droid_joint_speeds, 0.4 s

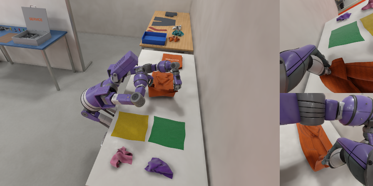R joints 148 23 -73 117 -94 83 -122, 430 69 978, -1 0 -100, 77 64 -1, 0, tips 11 49 122, 20 42 122, 7 57 129, -13 47 122. L joints 138 12 -63 38 96 -86 -37, 692 48 970, 0 0 -100, -42 91 0, 0, tips 15 -38 126, 21 -54 126, 9 -53 127, -13 -48 122. Torso joints 222. Base. Camera 514 -1187 1956, -10 75 -66, 99 14 2

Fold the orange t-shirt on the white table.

[0.00, -0.01, 0.00, 0.00, 0.00, 0.00, 0.00, 1.00, 0.000, 0.000, 0.000, 0.000, 0.000, 0.000, 0.000, 0.000, 0.000, 0.000, 0.000, 0.000, 0.00, 0.00, 0.00, 0.00, 0.00, 0.00, 0.00, 1.00, 0.000, 0.000, 0.000, 0.000, 0.000, 0.000, 0.000, 0.000, 0.000, 0.000, 0.000, 0.000, 0.000, 0.000, 0.013, 0.000]
